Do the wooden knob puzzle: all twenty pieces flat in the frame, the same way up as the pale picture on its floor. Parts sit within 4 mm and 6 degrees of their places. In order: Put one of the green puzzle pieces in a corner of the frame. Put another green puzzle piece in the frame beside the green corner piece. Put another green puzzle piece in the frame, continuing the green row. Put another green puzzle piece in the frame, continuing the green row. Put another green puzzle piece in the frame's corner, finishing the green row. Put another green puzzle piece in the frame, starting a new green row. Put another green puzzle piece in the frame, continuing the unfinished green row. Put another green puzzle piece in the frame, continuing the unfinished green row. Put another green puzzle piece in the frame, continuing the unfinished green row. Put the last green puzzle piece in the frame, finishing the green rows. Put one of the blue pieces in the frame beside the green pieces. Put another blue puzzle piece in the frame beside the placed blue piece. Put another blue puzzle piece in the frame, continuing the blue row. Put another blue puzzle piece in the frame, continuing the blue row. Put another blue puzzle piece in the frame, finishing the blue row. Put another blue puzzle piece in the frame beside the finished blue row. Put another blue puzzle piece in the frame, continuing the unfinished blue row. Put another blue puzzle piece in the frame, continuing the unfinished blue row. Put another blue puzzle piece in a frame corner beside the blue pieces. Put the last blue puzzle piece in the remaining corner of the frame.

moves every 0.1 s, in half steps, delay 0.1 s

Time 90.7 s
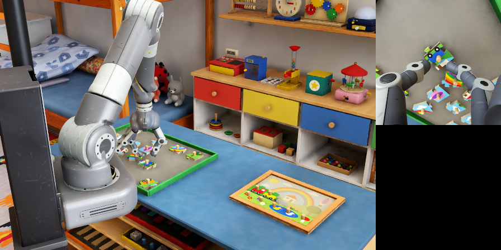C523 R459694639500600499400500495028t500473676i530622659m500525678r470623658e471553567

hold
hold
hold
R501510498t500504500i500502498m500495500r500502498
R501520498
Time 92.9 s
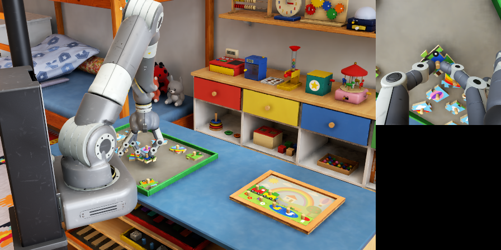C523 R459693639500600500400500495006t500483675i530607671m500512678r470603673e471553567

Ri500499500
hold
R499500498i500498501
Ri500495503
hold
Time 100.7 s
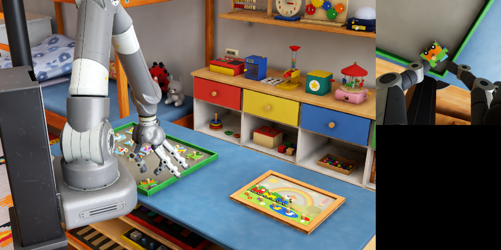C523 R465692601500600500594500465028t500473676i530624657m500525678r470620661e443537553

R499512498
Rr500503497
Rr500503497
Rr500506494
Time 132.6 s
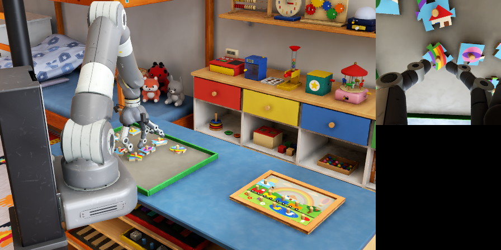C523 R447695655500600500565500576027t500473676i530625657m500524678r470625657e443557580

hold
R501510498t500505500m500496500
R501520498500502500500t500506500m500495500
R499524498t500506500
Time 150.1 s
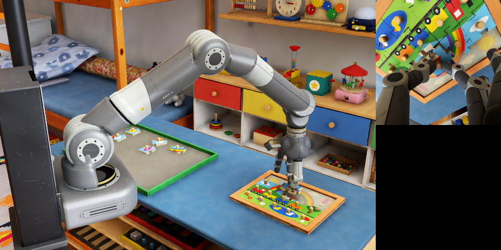C523 R588694579500600500496500600006t500484675i530595676m500513678r470595676e515573537

R501520498
R501522498
R501518498
R499516498
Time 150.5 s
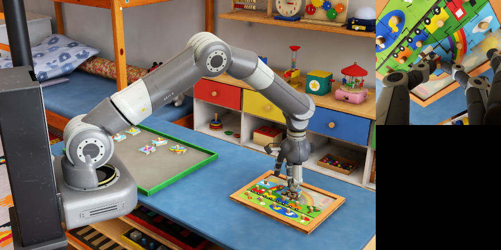C523 R588698579500600500496500600006t500484675i530595676m500513678r470595676e516574537

R500514500
R500514500
R501512498
R501510498
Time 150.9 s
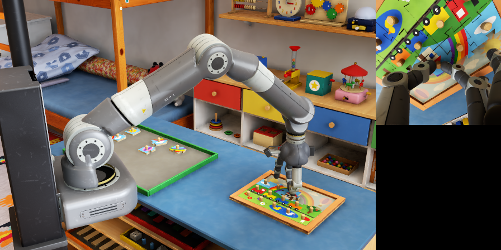C523 R587700579500600500496500600006t500484675i530595676m500513678r470595676e517576537

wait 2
Rt500505498m500491497
Rt500501500m500499500
Rt500498500m500501500
Rt500497500m500503500
Rt500496500m500504500
R499500498501502502500t500492500i500508496m500509500r500508496
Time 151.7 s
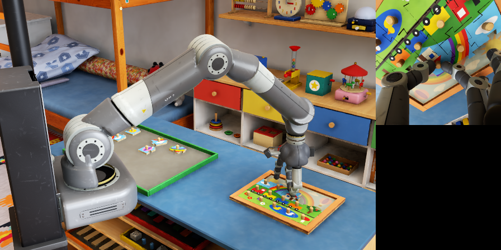C523 R588701579500600500496500600010t500482676i530595676m500515678r470595676e517576537

R500490500t500489500i500516491m500511500r500517491
R499478502500502500500t500493500i500517490m500507500r500521487
R487460512500506500500t500497500i500516490m500502500r500517487
R471448524500512500500i500512492r500510492
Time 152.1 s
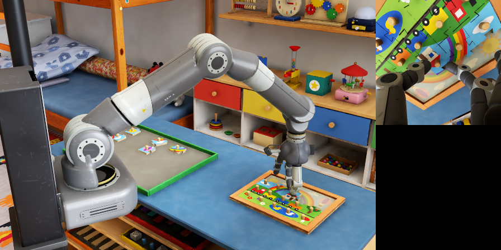C523 R587698580500600500497500600028t500473676i530609669m500525678r470612668e516575537

R446456547500524500500i500510492r500508493
R425474567500536500500i500507494r500509493
R410490581500542500500r500505496
R404498585499544502500r500504496
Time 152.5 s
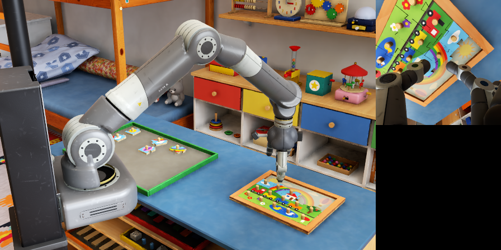C523 R576689590500600500515499599029t500473676i530622659m500525678r470620661e508566542

R402500585499544502500r500502498
R402502585500544500500
R401502588500544500500
R400502586501544502500e434500571
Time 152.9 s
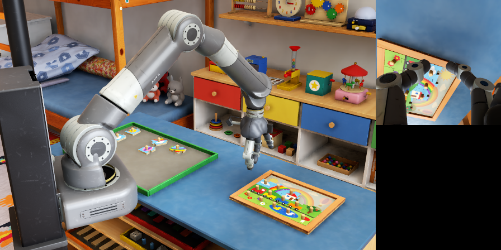C523 R555689610500600500548500588029t500473676i530624657m500525678r470624657e496561554

R402502585500544500500e433504569
R401500588500544500500e434508565
R402500585500544500500
R402502585500544500500
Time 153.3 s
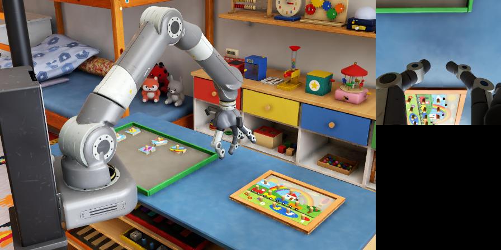C523 R533688630500600500575500567029t500473676i530624657m500525678r470624657e483560567

R401502588502544499500
R401502588502544501500
R404502583501542502500
R411502577500540500500
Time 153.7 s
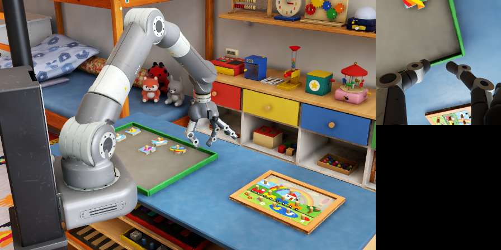C523 R512688650500600500593500538029t500473676i530624657m500525678r470624657e470563578

R419506571502536499500
R433510559502532499500
R449520542500524500500
R465526532500516500500
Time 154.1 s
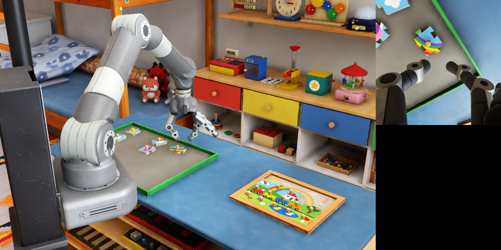C523 R494690666500600500600500510029t500473676i530624657m500525678r470624657e459568587

R480526518502508501500
R493522504502504501500
R498512499
hold
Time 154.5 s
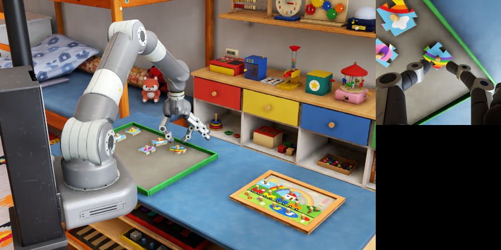C523 R489695671500600500600500501029t500473676i530624657m500525678r470624657e456573590

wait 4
R501500498
hold
hold
hold
R501510498t500505500m500495500
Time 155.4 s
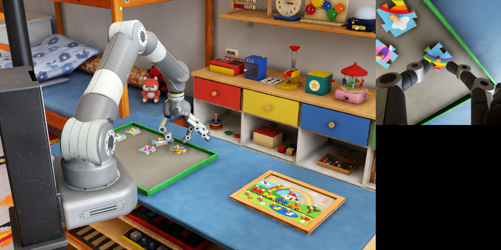C523 R489695671500600500600500501029t500473676i530624657m500525678r470624657e456573590

R501518498
R501524498t500505500m500495500
R499524498t500505500m500495500
R499518498t500505500m500495500
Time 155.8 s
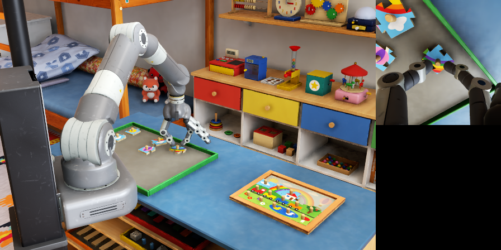C523 R489699671500600500600501501019t500478676i530624657m500520678r470624657e457575591

R501512498t500505500m500495500
Rt500505500m500494500
R501504496t500505500m500494500
Rt500501500m500497499
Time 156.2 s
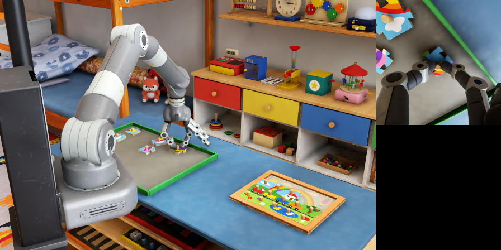C523 R489701671500600500600500501009t500482676i530624657m500515678r470624657e457576592

Rt500505498i500496503m500491496r500496503
Rt500509495i500493506m500484492r500493506
R501502498t500511495i500492506m500482492r500492506
R501494498t500511495i500492506m500482492r500492506
